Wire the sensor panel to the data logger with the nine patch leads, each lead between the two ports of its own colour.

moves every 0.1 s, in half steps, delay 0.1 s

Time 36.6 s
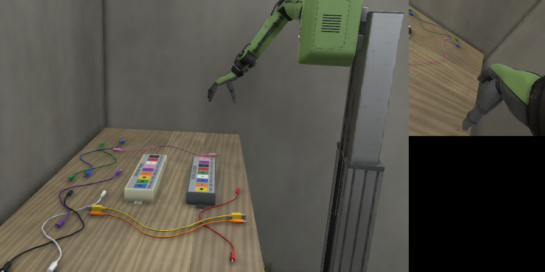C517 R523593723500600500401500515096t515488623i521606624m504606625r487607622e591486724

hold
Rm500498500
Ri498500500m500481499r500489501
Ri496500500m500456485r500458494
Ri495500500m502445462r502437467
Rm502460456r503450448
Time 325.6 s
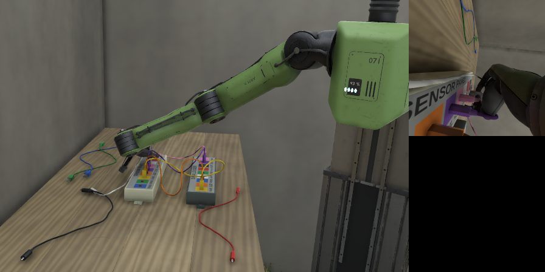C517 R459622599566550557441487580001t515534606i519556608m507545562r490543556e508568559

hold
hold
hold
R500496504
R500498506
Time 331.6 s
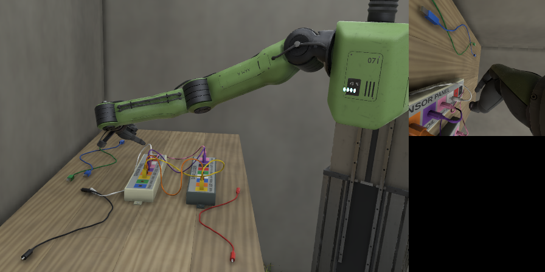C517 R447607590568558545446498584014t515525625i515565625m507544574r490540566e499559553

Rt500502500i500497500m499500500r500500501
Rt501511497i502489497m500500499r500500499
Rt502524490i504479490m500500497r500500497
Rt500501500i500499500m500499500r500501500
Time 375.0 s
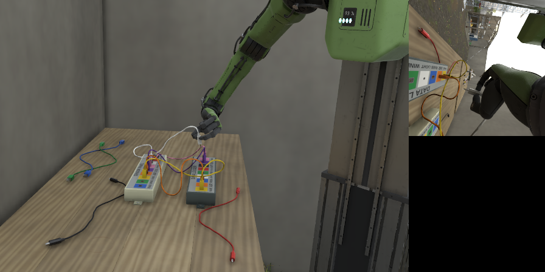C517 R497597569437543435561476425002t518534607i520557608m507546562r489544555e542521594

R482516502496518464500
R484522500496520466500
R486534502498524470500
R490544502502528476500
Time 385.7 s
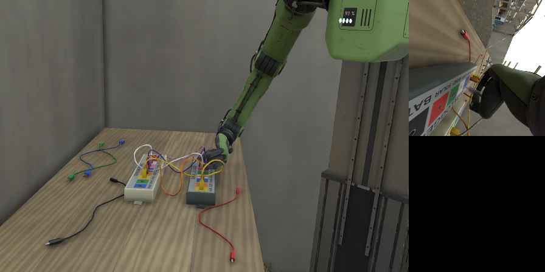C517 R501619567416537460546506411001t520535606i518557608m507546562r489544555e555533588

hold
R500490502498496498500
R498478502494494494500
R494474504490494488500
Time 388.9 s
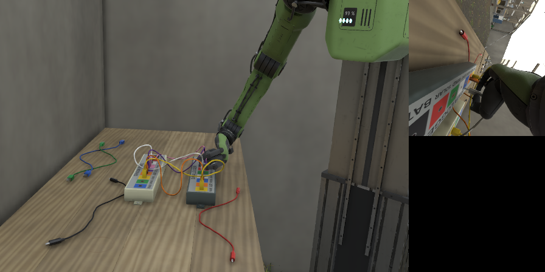C517 R501619567417538460545503411002t518535606i519557608m507546562r489544555e555534588

hold
R500500498
R496504494
R494506490500502500500
R496508492500504500500
R498510496500504500500
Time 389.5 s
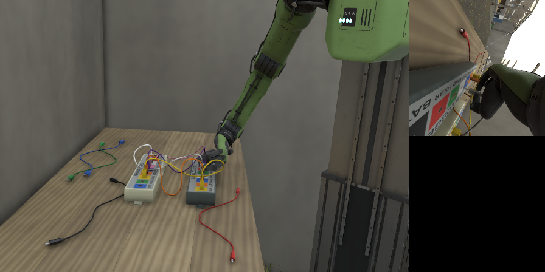C517 R500620566416538460544503410002t518535606i519557608m507546562r489544555e555535587

R500510498500504500500
R500508500
Rt503510495i502490494r501500501
Rt504512495i502488493
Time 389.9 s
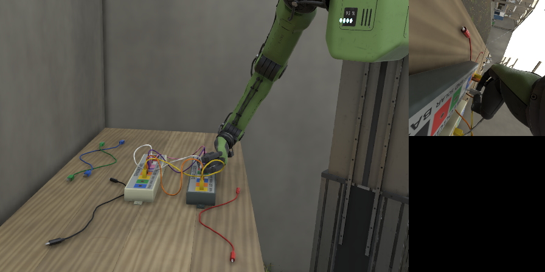C517 R500622565415537463541503409001t517535606i519557607m507546562r489544555e555536586

Rt504513494i502486492
Rt504515492i501484490
Rt504517491
R500504502500500500500t505518490i504483489
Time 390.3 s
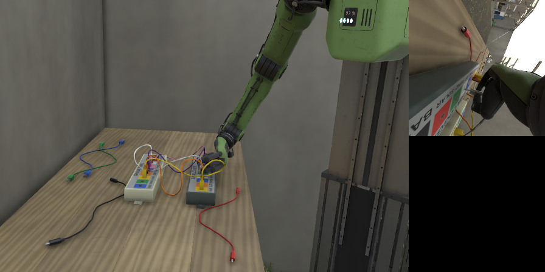C517 R500622565415538463541503409001t517535605i519557607m507546562r490544556e555536586

R500502504
R502494508500496500500
R506486512500494500500
R504488510500494500500
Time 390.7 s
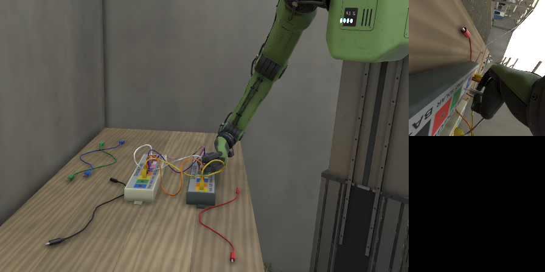C517 R500621566416538462542503409001t518535606i519557607m507546562r490544556e555536586

Rt502514493i503487492r500500499
R502496498t501509496i502491495m500500499
R502498498t501508497i501492496
Rt501508497m500499500
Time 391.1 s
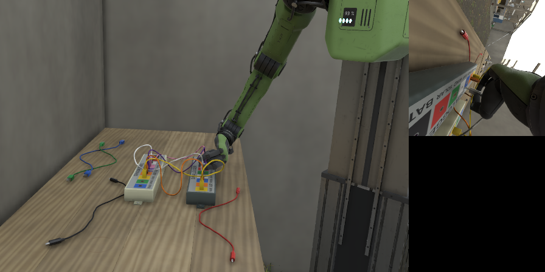C517 R501620567417538460544503410001t519535606i519557607m507546562r490544555e555534588

Rm500500501
hold
R500500500
hold
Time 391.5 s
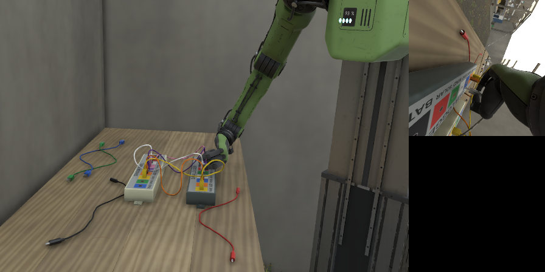C517 R501620567417538460544503410002t519534606i518557607m507545562r490544555e555534588

hold
R500490500496498498500
R498480502492496494500
R496476506488496488500
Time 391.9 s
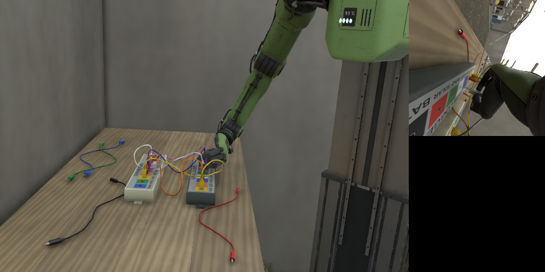C517 R501618567417538459545501411002t519534607i518557607m507545562r490544555e555534588

R492474506484498482500
R492476506482500476500
R490480506482502474500
R490484506484504474500
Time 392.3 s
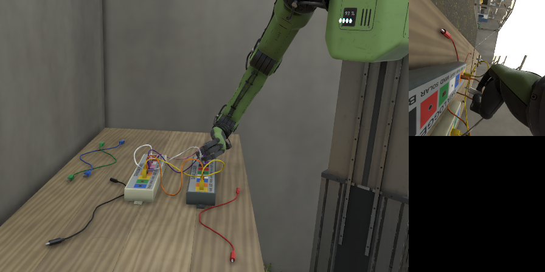C517 R500614568424545453544483412002t519534607i518557607m507545562r490544555e551532589

R490488504484506474500
R492490504484508474500
R492492506486508474500
R494494504488506480500
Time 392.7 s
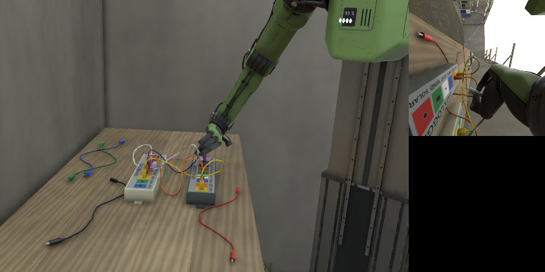C517 R498611569431553451535465413002t519534607i518557607m507545562r490544555e548533587

R496496502492504486500
R498498500496502492500
hold
R500500500
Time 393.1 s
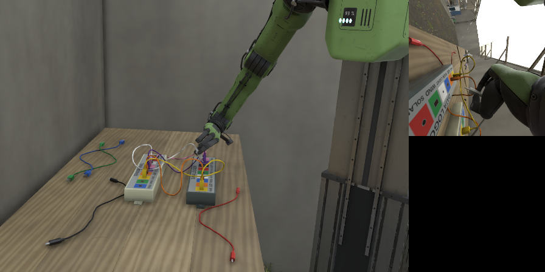C517 R497611570435557449529457414002t519534607i518557607m507545562r490544555e547534586

hold
R502502500502500502500
R506506496512494516500
R510512492522490532500
R512514492526488536500
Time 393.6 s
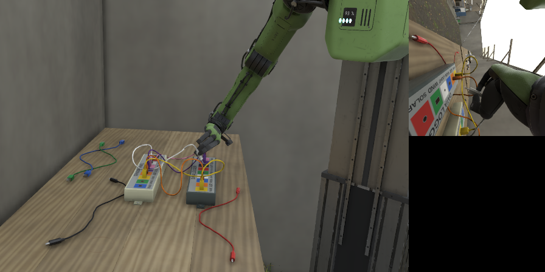C517 R498612569432555451535465413002t519534607i518557607m507545562r490544555e548533587

R512514492524490534500
R510514492522492530500
R508516494520492524500t500509496
R508516494518494520500
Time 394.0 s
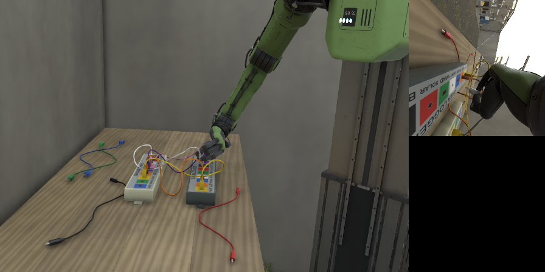C517 R500615568423545455546491412002t519534607i518557607m507545562r490544555e551530590

R508516496516496518500
R506516496514498514500
R504514496512500510500
R502514498508502506500
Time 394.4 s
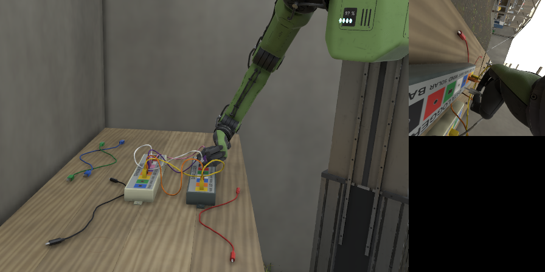C517 R501618567419541458549507413002t518534606i518557607m507545562r490544555e554529591

R502512498504502504500
R500508498502502502500
hold
R500500500
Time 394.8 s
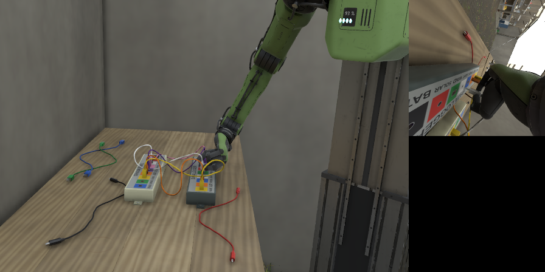C517 R501620567417540460547511413002t518534606i518557607m507545562r490544555e555531590

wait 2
R502502500
R502504500498502498500
R502508498498504498500
R500510498498504500500
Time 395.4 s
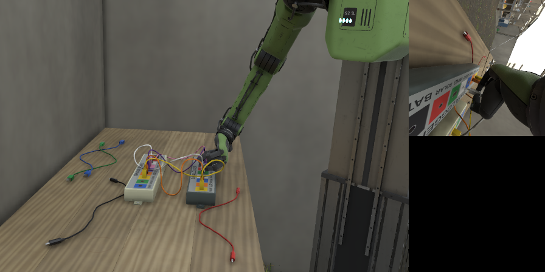C517 R501621567417540461546510412002t518534606i518557607m507545562r490544555e555531590

R500510500500504500500
R500508500500504500500
hold
hold
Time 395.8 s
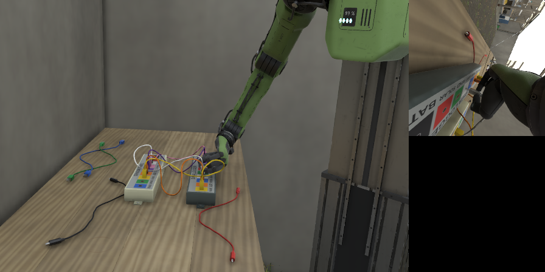C517 R501622567416540464543510410002t518534606i518557607m507545562r490544555e556533588

Rt501511494i502490495r500500501
Rt501513493i502488494
R500502500t502516491i503486492
R500506502500502500500t502517490i503484490
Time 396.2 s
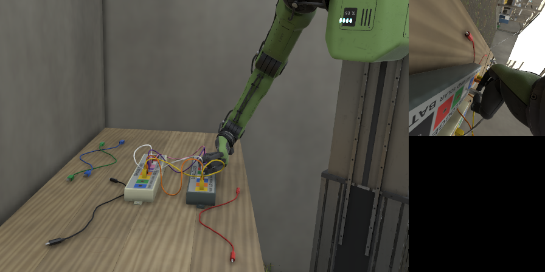C517 R501623567416540464543510410001t517535606i518557608m507545562r490544556e556533588

R498512502500506500500t503518489i504483489
R498510502
hold
hold
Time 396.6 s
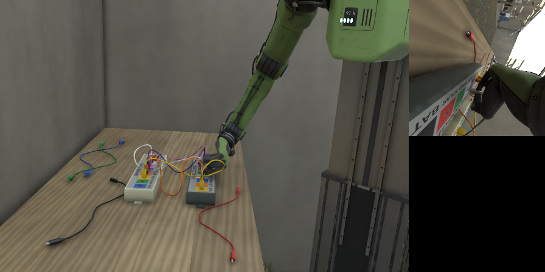C517 R501624567415540466541509409001t517536605i519557607m507545563r490544556e556535587

R496510504502504500500t504520488i504481487
R496516506502506500500t505521487i505479486
R496514504t504522487
hold
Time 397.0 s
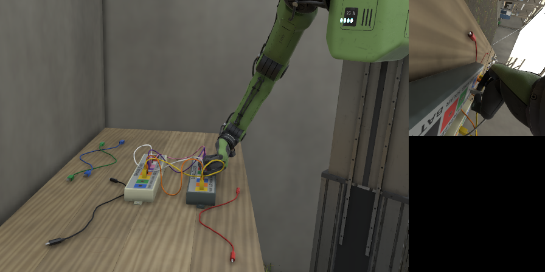C517 R501625567414540467539510409000t517536605i519557607m507545563r490544556e556536586

hold
R496510502500502500500i505479485
R496514502500504502500
hold
R494510502502502500500
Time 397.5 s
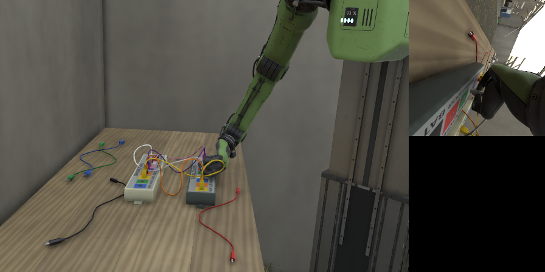C517 R501626568414540468538509408000t516536605i519557607m507545563r490544556e556537585

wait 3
R494510502
hold
R494510502
hold
hold
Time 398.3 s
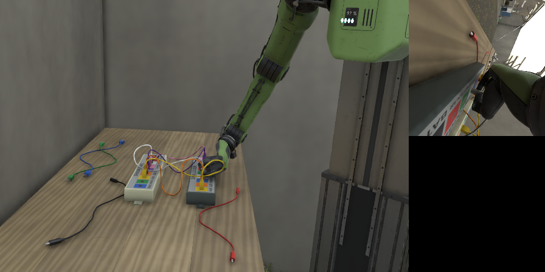C517 R501626568414540469538509408000t516536604i519557607m507545563r490544556e556538585

R494510502502502502500
hold
R494510502
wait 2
R496506502502500500500t502511495i502488494
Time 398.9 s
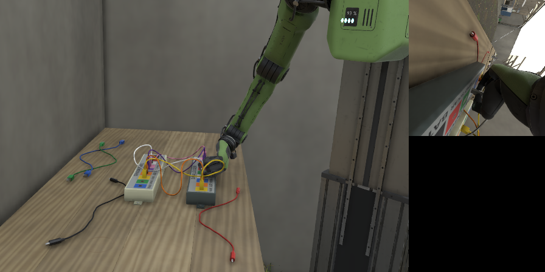C517 R501626568414540469537509408000t515536604i519557607m507545563r490544556e556538584

R498502500500498500500t501500500i500499500
R498502500t500499500i500501500
Rt500497500i500502500
Rt500496500i500502499
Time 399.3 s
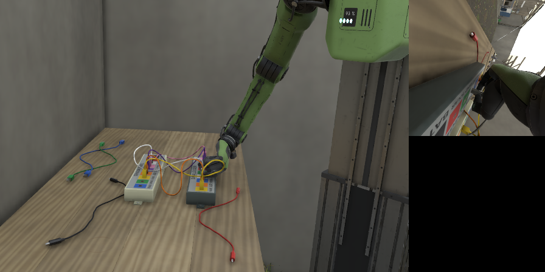C517 R501626568414540469538509408003t515535605i518560608m507545563r490544556e556538585

Rt500492502i499507500m500499503r500499502
Rt501492502i499509500m500499506r500499505
R502498500t501496501i499506500r500499505
R508494504500498500500t502499500i500502500m500500506r500499505
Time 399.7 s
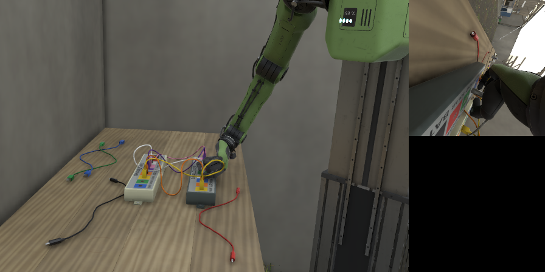C517 R501626568414540469538509408015t516526606i517567608m507544567r490542559e556538585

R514486508498494500500m499500505r500499504
R522472510496490500500i500499500m499499505r500498504
R528458512494484498500m500499503
R530436512490476498500r500499502
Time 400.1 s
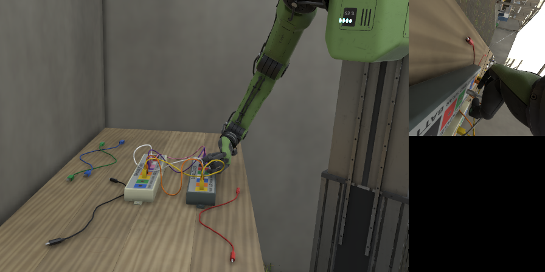C517 R505622569416539463543507410014t517526606i517568607m506544573r490541565e557535587

R526418510488468498500
R520404508486462498500
R516398506484458496500
R514410506486462496500
